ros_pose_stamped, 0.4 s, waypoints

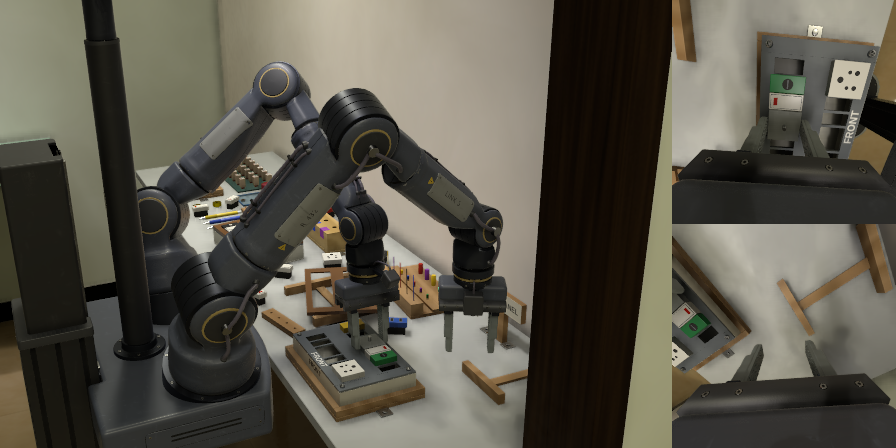R 493 -242 871, -1 0 -100, 87 -49 0, 60. L 378 -81 829, 0 -10 -100, -100 0 0, 46. Base. Camera -200 -1285 1576, 37 86 -36, 92 -40 -2
right_pose: {position: {x: 0.4930, y: -0.2422, z: 0.8710}, orientation: {x: -0.862, y: -0.506, z: 0.002, w: 0.001}}
right_gripper: {position: 0.0600}
left_pose: {position: {x: 0.3784, y: -0.0810, z: 0.8285}, orientation: {x: 0.705, y: -0.707, z: 0.033, w: 0.035}}
left_gripper: {position: 0.0459}
base: {forward: 0.0000, left: 0.0000, turn_left: 0.000}

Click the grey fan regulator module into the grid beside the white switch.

right_pose: {position: {x: 0.4932, y: -0.2423, z: 0.8708}, orientation: {x: -0.862, y: -0.506, z: 0.003, w: 0.001}}
left_pose: {position: {x: 0.3783, y: -0.0817, z: 0.8307}, orientation: {x: 0.705, y: -0.708, z: 0.033, w: 0.035}}
left_gripper: {position: 0.0540}
base: {forward: -0.0001, left: 0.0002, turn_left: 0.000}
